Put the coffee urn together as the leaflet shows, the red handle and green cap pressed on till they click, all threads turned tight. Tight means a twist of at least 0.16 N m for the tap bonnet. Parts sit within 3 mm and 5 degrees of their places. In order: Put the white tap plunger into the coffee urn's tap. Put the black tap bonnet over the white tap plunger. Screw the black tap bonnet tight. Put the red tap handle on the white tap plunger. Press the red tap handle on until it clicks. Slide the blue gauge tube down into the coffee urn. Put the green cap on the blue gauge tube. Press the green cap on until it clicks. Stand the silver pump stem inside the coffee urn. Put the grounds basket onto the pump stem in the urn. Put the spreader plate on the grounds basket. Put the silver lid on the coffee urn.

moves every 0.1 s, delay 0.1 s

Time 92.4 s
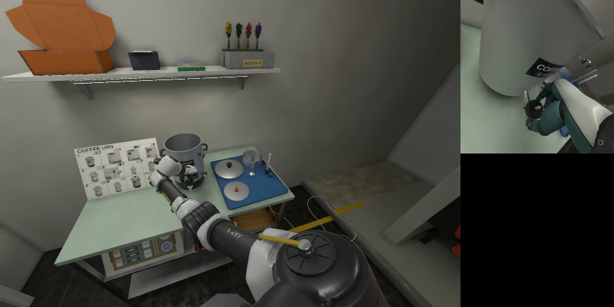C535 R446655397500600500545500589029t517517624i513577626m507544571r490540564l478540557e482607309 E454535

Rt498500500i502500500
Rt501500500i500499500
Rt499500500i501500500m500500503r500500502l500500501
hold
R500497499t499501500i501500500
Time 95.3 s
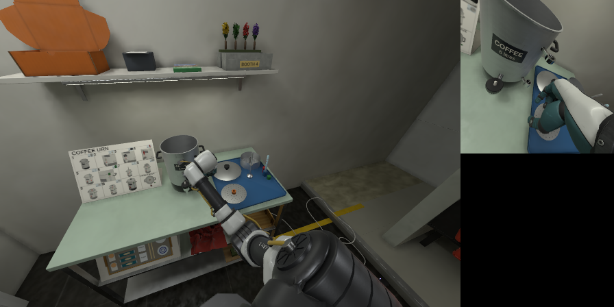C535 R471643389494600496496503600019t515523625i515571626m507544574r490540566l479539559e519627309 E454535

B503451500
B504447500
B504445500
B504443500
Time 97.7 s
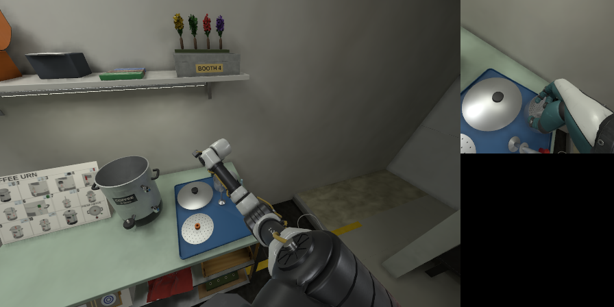C535 R476640401492599492470505595019t515523625i515571626m507544574r490540566l479539559e530618319 E454535

R538514512499480504500
R541517506499480504500
R542521500499480504500
R542525495499480503500
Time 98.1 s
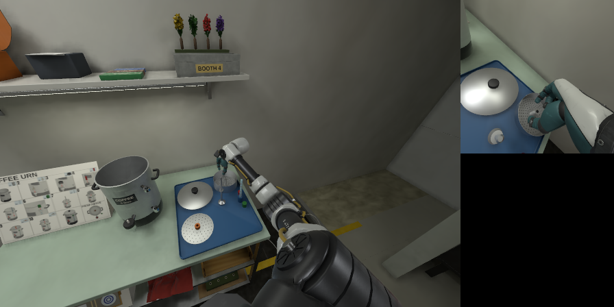C535 R491645408490599489443504582019t515523625i515571626m507544574r490540566l479539559e546611323 E454535

R540529489499479503500
R538532485500479503500
R533533481500480503500
R528533480499482503500
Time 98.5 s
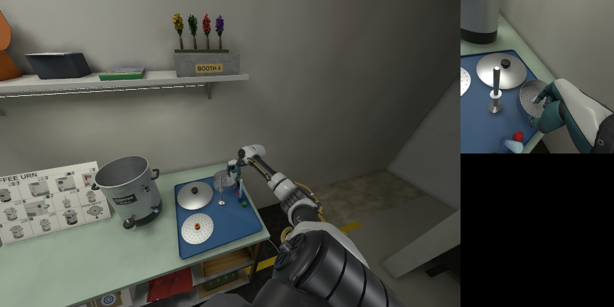C535 R507656405490598485423502564019t515523625i515571626m507544574r490540566l479539559e558605323 E454535

R519528482499486502500
R511521487499490501500
R503511492500494501500
R500503496
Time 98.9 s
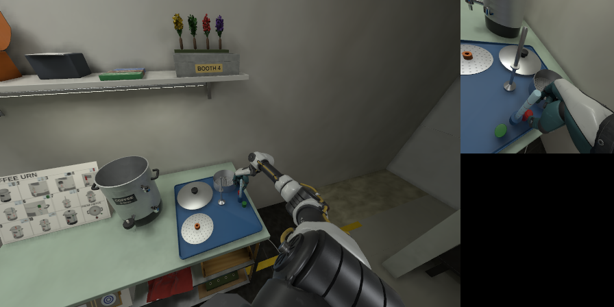C535 R515667399490598482412500548019t515523625i515571626m507544574r490540566l479539559e560605322 E454535

hold
hold
hold
R500506499
R500515498
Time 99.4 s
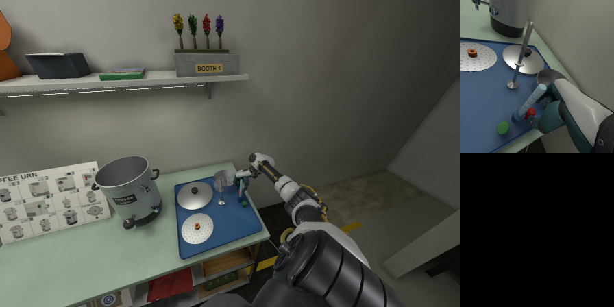C535 R515669399490598482411499545019t515523625i515571626m507544574r490540566l479539559e560605322 E454535

R500520498
R500519498
R500517499
R500515498500500499500
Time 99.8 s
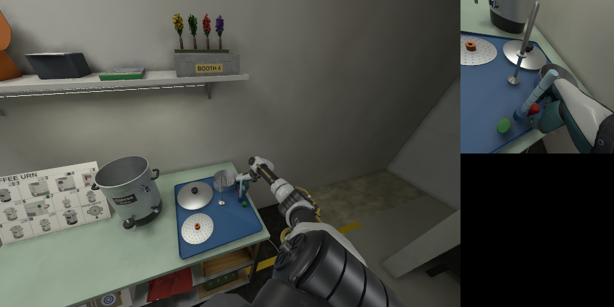C535 R516677399490598482411499545019t515523625i515571626m507544574r490540566l479539559e555607322 E454535

R500508498
hold
R500498499
Rt500505500i500494500
